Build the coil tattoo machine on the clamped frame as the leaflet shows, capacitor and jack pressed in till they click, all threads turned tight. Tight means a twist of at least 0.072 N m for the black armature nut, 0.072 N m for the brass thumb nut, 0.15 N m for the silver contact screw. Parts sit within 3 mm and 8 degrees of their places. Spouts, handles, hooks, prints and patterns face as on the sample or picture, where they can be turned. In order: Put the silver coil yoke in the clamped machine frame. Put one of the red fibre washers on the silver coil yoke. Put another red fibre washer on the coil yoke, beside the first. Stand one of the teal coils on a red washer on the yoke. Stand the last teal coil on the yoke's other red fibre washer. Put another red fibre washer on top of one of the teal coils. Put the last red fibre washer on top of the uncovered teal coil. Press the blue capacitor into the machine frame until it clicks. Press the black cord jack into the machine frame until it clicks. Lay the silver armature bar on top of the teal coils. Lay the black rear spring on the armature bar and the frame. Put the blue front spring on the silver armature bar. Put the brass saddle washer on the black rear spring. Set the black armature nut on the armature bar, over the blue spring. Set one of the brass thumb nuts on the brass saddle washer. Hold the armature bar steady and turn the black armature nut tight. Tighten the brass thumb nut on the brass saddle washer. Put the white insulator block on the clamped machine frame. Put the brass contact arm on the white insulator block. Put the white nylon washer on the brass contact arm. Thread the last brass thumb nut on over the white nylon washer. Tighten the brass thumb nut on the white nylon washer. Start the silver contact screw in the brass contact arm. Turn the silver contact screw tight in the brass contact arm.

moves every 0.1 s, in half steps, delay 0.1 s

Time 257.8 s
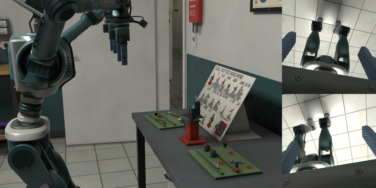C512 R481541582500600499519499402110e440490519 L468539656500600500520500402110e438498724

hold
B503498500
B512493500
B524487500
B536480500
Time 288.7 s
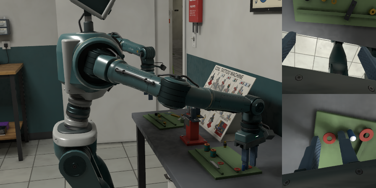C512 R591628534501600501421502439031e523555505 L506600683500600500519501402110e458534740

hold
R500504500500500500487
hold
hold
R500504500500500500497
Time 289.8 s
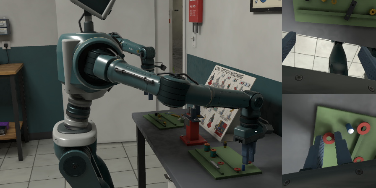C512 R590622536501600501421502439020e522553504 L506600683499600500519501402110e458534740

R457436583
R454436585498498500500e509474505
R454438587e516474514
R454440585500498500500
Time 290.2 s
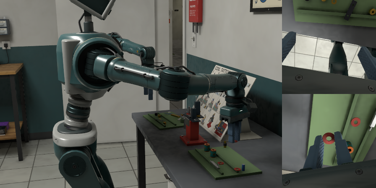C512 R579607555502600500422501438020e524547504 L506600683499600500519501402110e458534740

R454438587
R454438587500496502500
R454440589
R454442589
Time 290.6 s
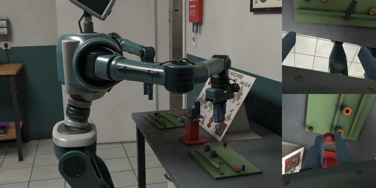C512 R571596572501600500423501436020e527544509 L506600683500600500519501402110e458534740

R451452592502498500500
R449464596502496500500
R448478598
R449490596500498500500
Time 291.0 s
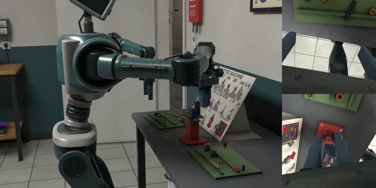C512 R560587592501600500424501435020e534541520 L506600683500600501519501402110e458534740

R455506583500498500500
R465518566
R481528536
R494530513
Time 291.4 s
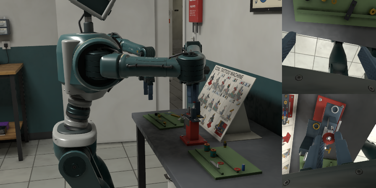C512 R551589608501600500425500434020e539542535 L506600683500600500519501402110e458534740

R500520500502498500500
hold
hold
R500500500
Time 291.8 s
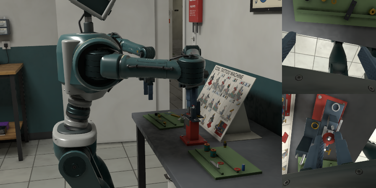C512 R551592608501600500425501434020e539543534 L506600683500600500519501402110e458534740

R500502502
R499506508
R496508514500502502500e504494517
R496508512e502498512
R499504506e501498506
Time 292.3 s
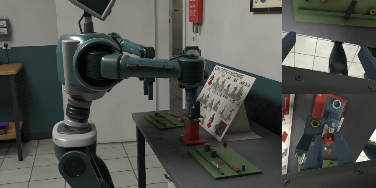C512 R551593610500600500425500434020e539543536 L506600683500600500519500402110e458534740

R500504500e500500500
R500504500e500500500
R500506500e500506502
R500512500
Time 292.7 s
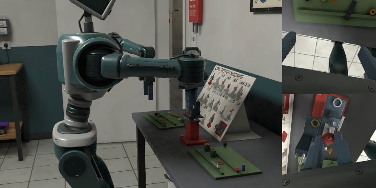C512 R551594611500600500425500434020e539543536 L506600683500600500519501402110e458534740

R500518500
R500520500
R500522500
R500524500
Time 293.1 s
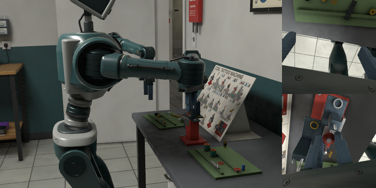C512 R551598610500600500425500434020e539546536 L506600683500600500519501402110e458534740

R500524500
R500522500
R500516500
R500508500
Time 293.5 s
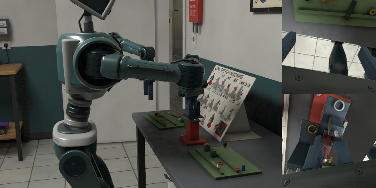C512 R551603610500600500425500434020e539548537 L506600683500600500519501402110e458534740

R500502500
hold
hold
R500500500500500500506
hold
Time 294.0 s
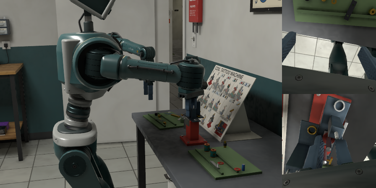C512 R551603610500600500425500434022e539548536 L506600683500600500519501402110e458534740

hold
hold
R500488500
R500468500
R502438498
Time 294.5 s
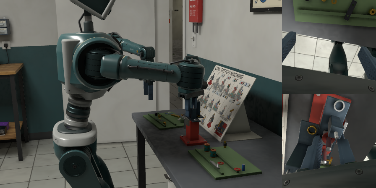C512 R551602610500600500425500434026e539548536 L506600683500600500519501402110e458534740

R503414494
R508420473500510500500
R518450438500528500500
R526494413500538500500
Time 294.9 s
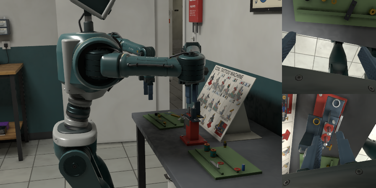C512 R551587608500600501423501436026e539541534 L506600683500600500519500402110e458534740

R529530405500536500500
R526554409498532500500
R526564411498530498500
R523572418500530498500
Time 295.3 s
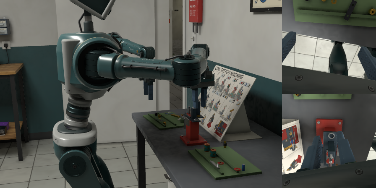C512 R557591589500600501409501458026e533543518 L506600683500600500519500402110e458534740

R520578428500526500500
R515580452500518500500
R507576477
R503564494e496516497
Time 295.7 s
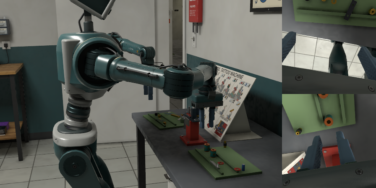C512 R561607574501600501403501475026e526549508 L506600683500600500519501402110e458534740

R500548498500500500500
R500528500
hold
hold
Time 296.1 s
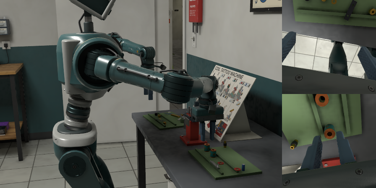C512 R561618573501600501403501476026e526552508 L506600683500600500519501402110e458534740

hold
R500500500500524500504
R500502500500550500500
R500504500500564500500
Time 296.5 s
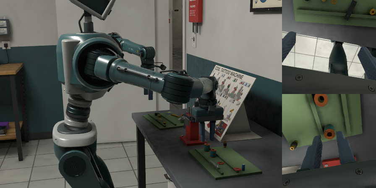C512 R561618573501600501402501482027e526552508 L506600683500600500519501402110e458534740

R500504502500570498500
R500504502498572500500
R500508502500572500500
R500516500500566500500
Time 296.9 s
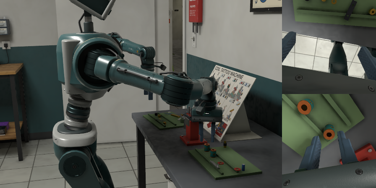C512 R561619574501600500405501531030e526554508 L506600683500600500519501402110e458534740

R500522500500554500500
R500526500500532500500
R500526500
R500518500
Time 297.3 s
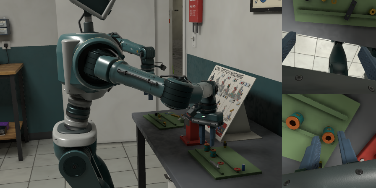C512 R561623574501600500423501564030e525557509 L506600683500600500519501402110e458534740

hold
hold
hold
R500482500
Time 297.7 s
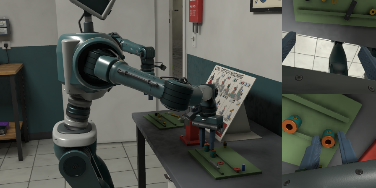C512 R562625574501600500424501565030e525558509 L506600683500600500519501402110e458534740

R500466498
R502464500
R500472502
R500484502
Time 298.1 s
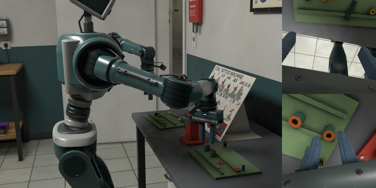C512 R561619574501600500424501565030e525555509 L506600683500600500519501402110e458534740

hold
R500500500
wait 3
R500518498
R503534496502500500500
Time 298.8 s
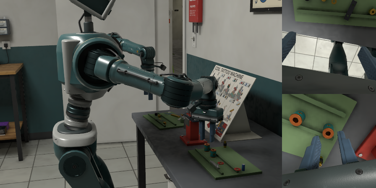C512 R561618574501600500424501565030e526555509 L506600683500600500519501402110e458534740

R501536496
R500528498
R500516500
hold
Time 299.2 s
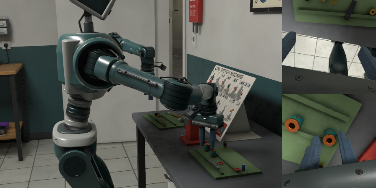C512 R562624573501600501424500565030e525558509 L506600683500600500519501402110e458534740

hold
hold
R500500500500500500486
hold
hold
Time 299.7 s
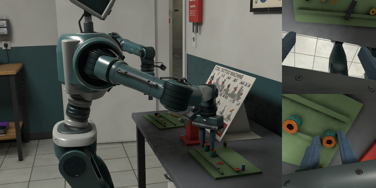C512 R562625573501600501424500565025e525558509 L506600683500600500519501402110e458534740

hold
hold
hold
R499474504500498500496e506480501
R496446514500496500500e510472503
